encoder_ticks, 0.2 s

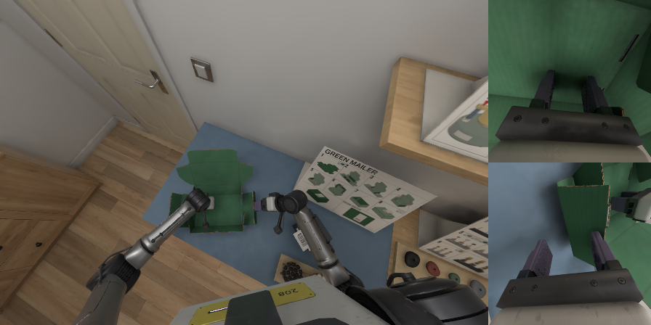R joints -20 10 -11 118 38 -82 24, 278 -110 96, 10 59 -80, 14 79 60, 64. L joints 16 30 -59 98 29 -81 45, 346 150 15, 0 0 -100, 17 99 0, 45. Torso joints 629. Base. Head -12 69. Camera 215 -11 852, 36 -7 -93, -20 -98 0
1820,2156,1922,3393,2486,1120,2316,64,2230,2391,1372,3159,2380,1131,2559,45,629,0,0,2048,1917,2830

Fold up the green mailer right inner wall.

1825,2125,1908,3365,2509,1154,2294,64,2224,2386,1366,3142,2373,1146,2559,46,628,0,0,2048,1916,2830
